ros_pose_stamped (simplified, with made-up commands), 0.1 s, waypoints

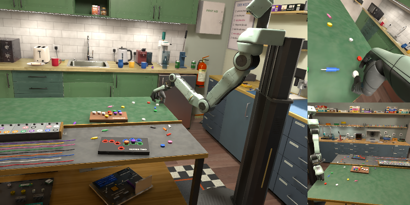R 558 -452 19, 0 0 -100, 83 -56 0, 17, tips 22 31 129, 23 82 131, 8 53 90, -14 48 80. Base. Camera 613 1391 630, -1 -95 -31, -100 -1 7
pose: {position: {x: 0.5576, y: -0.4520, z: 0.0193}, orientation: {x: -0.882, y: -0.470, z: 0.001, w: 0.001}}
gripper: {position: 0.0173}
thumb: {thumb_x: 0.0221, thumb_y: 0.0308, thumb_z: 0.1288}
index: {index_x: 0.0228, index_y: 0.0817, index_z: 0.1307}
middle: {middle_x: 0.0081, middle_y: 0.0527, middle_z: 0.0896}
ring: {ring_x: -0.0136, ring_y: 0.0484, ring_z: 0.0798}
base: {forward: 0.0000, left: 0.0000, turn_left: 0.000}

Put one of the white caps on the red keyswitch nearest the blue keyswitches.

pose: {position: {x: 0.5580, y: -0.4517, z: 0.0083}, orientation: {x: -0.882, y: -0.470, z: 0.001, w: 0.001}}
gripper: {position: 0.0179}
thumb: {thumb_x: 0.0226, thumb_y: 0.0306, thumb_z: 0.1290}
index: {index_x: 0.0227, index_y: 0.0810, index_z: 0.1305}
middle: {middle_x: 0.0081, middle_y: 0.0527, middle_z: 0.0898}
ring: {ring_x: -0.0137, ring_y: 0.0484, ring_z: 0.0793}
